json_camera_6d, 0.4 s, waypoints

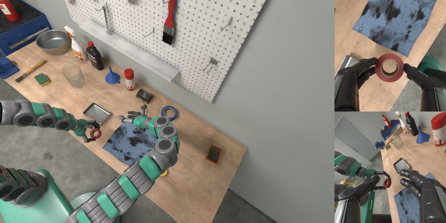R -215 23 933, -83 -21 52, 56 -16 82, 44, tips 0 -31 145, 12 30 146, -12 30 146. L -423 127 1052, 32 38 87, -11 92 -37, 54, tips 0 35 145, 12 -35 146, -12 -37 146. Camera 1105, 8 -51 -85
{"right": {"position": [-0.215, 0.023, 0.933], "rotation": [0.090, -0.963, -0.255, 0.555, -0.164, 0.815], "gripper": 0.044, "thumb": [0.000, -0.031, 0.145], "index": [0.012, 0.030, 0.146], "middle": [-0.012, 0.030, 0.146]}, "left": {"position": [-0.423, 0.127, 1.052], "rotation": [0.940, -0.027, -0.339, -0.105, 0.925, -0.366], "gripper": 0.054, "thumb": [0.000, 0.035, 0.145], "index": [0.012, -0.035, 0.146], "middle": [-0.012, -0.037, 0.146]}}

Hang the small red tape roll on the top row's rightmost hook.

{"right": {"position": [-0.215, 0.023, 0.933], "rotation": [0.090, -0.963, -0.256, 0.556, -0.164, 0.815], "gripper": 0.044, "thumb": [0.000, -0.032, 0.145], "index": [0.012, 0.030, 0.146], "middle": [-0.012, 0.030, 0.146]}, "left": {"position": [-0.350, 0.057, 1.003], "rotation": [0.788, 0.106, -0.607, -0.138, 0.990, -0.007], "gripper": 0.039, "thumb": [0.000, 0.022, 0.142], "index": [0.012, -0.024, 0.145], "middle": [-0.012, -0.026, 0.144]}}
